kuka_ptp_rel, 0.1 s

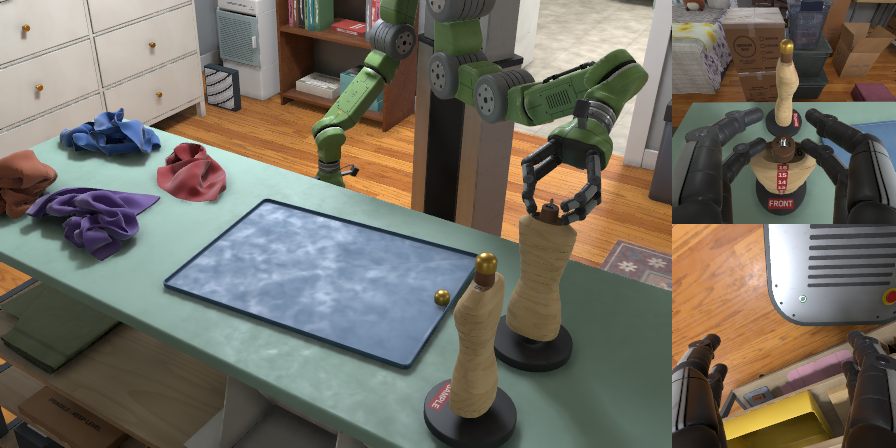R joints -8 -68 67 53 163 61 82, 179 -183 511, 0 0 -100, 0 100 0, 126, tips 18 -74 147, 18 74 147, -18 74 147, -18 -74 147. L joints 84 6 75 41 81 -102 74, 331 748 1056, 80 34 -50, 40 -92 0, 42, tips 18 29 147, 18 -29 147, -18 -27 146, -18 27 146. Torso joints 623. Base. Camera 1092 1442 1627, -42 -74 -52, -86 50 -1

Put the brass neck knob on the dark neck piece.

L: PTP_REL {A1 0.16, A2 -0.19, A3 0.23, A4 0.07, A5 0.21, A6 -0.26, A7 0.12}
L: GRIP(41.9)
